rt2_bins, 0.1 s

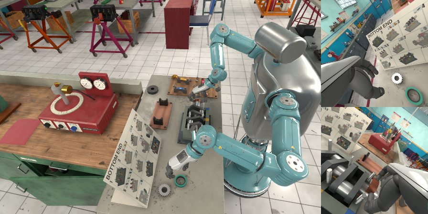R 444 31 124, 0 15 -99, 100 -1 0, 26, tips 16 19 107, 17 75 108, 6 45 62. L 492 546 203, 0 0 -100, -81 -59 0, 40, tips 15 -19 124, 24 -74 126, 7 -74 125. Base. Camera 434 907 938, 20 -69 -70, -98 -21 -7

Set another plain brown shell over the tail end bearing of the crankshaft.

0 128 129 122 129 128 128 226 128 128 128 128 128 128 128 128 128 128 128 128 128 128 128 150 128 128 128 128 128 128 128 128 128 128 128 128
